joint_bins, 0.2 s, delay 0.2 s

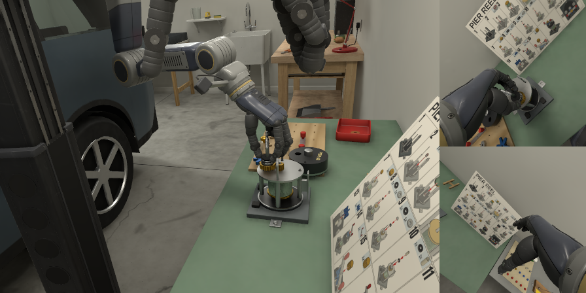R joints 92 49 -53 120 60 -100 1, 369 -393 1248, 0 0 -100, 100 0 0, 96, tips 15 -12 123, 21 106 124, 4 106 125, -13 107 122, -28 104 102. L joints 28 1 -63 94 -6 -57 10, 413 -13 976, 2 -1 -100, -90 44 -2, 21, tips 15 -28 125, 24 -64 125, 6 -64 125, -10 -41 61, -22 -40 56. Torso joints 817. Base. Camera 387 -644 1288, -11 90 -42, 99 8 -8

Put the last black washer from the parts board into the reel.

128 128 128 128 128 128 128 255 128 128 128 128 128 128 128 128 128 128 128 128 128 128 128 128 127 128 128 127 128 127 18 128 128 128 128 128 128 128 128 128 128 128 128 128 128 128 128 128 128 128
